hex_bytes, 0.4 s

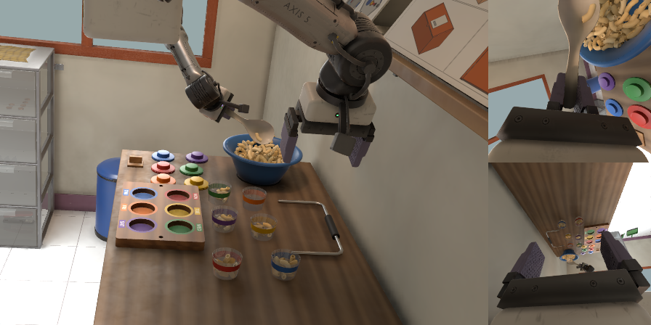R 153 302 796, -5 95 30, -99 0 -16, 94. L 16 552 1695, 42 51 75, -37 85 -37, 18. Base. Camera 775, 5 39 92, 99 -13 0

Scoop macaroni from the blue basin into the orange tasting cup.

80080080080080080000077B6A59E09F57D3B05FFF800800800
